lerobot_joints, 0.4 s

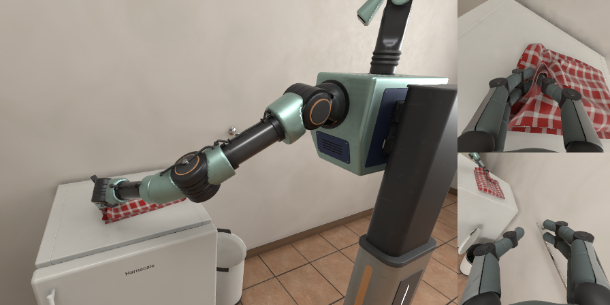R joints -2 53 127 100 -38 6, 501 -171 1173, 56 81 -17, 66 -31 69, 30, tips 0 -24 145, 12 23 147, -12 23 146. L joints 5 58 46 118 -38 40, 525 717 907, 82 1 -57, 24 -92 33, 0, tips 0 10 147, 12 -7 148, -12 -5 147. Torso joints 769. Camera -395 687 1419, 83 -43 -35, -44 -90 4
{"right_j1.pos": -2.0, "right_j2.pos": 52.6, "right_j3.pos": 126.8, "right_j4.pos": 99.6, "right_j5.pos": -38.3, "right_j6.pos": 5.7, "right_grip.pos": 24, "right_thumb_x.pos": 0.0, "right_thumb_y.pos": -24.1, "right_thumb_z.pos": 145.5, "right_index_x.pos": 11.5, "right_index_y.pos": 23.2, "right_index_z.pos": 146.7, "right_middle_x.pos": -11.5, "right_middle_y.pos": 23.0, "right_middle_z.pos": 146.3, "left_j1.pos": 5.3, "left_j2.pos": 57.9, "left_j3.pos": 45.6, "left_j4.pos": 117.9, "left_j5.pos": -37.7, "left_j6.pos": 40.3, "left_grip.pos": 0, "left_thumb_x.pos": 0.0, "left_thumb_y.pos": 10.3, "left_thumb_z.pos": 146.9, "left_index_x.pos": 11.5, "left_index_y.pos": -7.0, "left_index_z.pos": 148.1, "left_middle_x.pos": -11.5, "left_middle_y.pos": -5.5, "left_middle_z.pos": 147.3, "t1.pos": 769.1}

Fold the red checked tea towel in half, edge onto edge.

{"right_j1.pos": -1.6, "right_j2.pos": 53.2, "right_j3.pos": 127.0, "right_j4.pos": 99.8, "right_j5.pos": -38.1, "right_j6.pos": 6.3, "right_grip.pos": 24, "right_thumb_x.pos": 0.0, "right_thumb_y.pos": -24.3, "right_thumb_z.pos": 145.9, "right_index_x.pos": 11.5, "right_index_y.pos": 24.0, "right_index_z.pos": 145.9, "right_middle_x.pos": -11.5, "right_middle_y.pos": 22.5, "right_middle_z.pos": 146.3, "left_j1.pos": 4.4, "left_j2.pos": 58.5, "left_j3.pos": 46.6, "left_j4.pos": 118.2, "left_j5.pos": -37.3, "left_j6.pos": 41.1, "left_grip.pos": 0, "left_thumb_x.pos": 0.0, "left_thumb_y.pos": -26.1, "left_thumb_z.pos": 122.3, "left_index_x.pos": 11.5, "left_index_y.pos": 22.3, "left_index_z.pos": 130.5, "left_middle_x.pos": -11.5, "left_middle_y.pos": 21.3, "left_middle_z.pos": 131.4, "t1.pos": 761.2}
